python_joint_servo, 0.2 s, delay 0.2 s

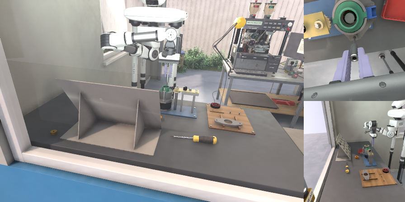R joints 36 104 -68 127 -65 98 -88, 538 178 197, 0 0 -100, 5 -100 -1, 15. Torso joints 624. Base. Camera 1575 303 517, -89 -18 -43, -22 97 4
arm.servo_j([0.633, 1.813, -1.189, 2.215, -1.143, 1.712, -1.534])
arm.gripper.move(0.015)
torso.move(0.624)
base.move(0.000, 0.000, 0.000)

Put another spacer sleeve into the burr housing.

arm.servo_j([0.635, 1.800, -1.210, 2.229, -1.164, 1.699, -1.531])
arm.gripper.move(0.000)
